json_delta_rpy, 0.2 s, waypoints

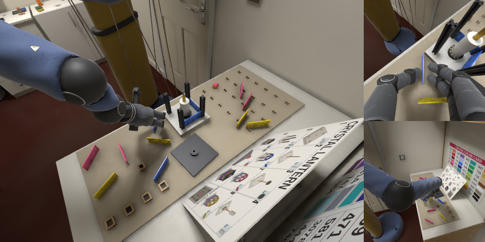R 584 -437 953, -16 51 -84, 91 40 7, 13, tips 0 -18 177, 15 17 178, -15 17 179. Base. Camera 952 -676 1472, -41 45 -79, 80 60 -7

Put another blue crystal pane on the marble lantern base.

{"arm": {"position": {"x": -0.7, "y": 0.0, "z": -17.5}, "grip": 0.08, "thumb": {"thumb_x": 0.0, "thumb_y": 0.0, "thumb_z": -0.1}, "middle": {"middle_x": 0.0, "middle_y": 0.1, "middle_z": 0.0}}}
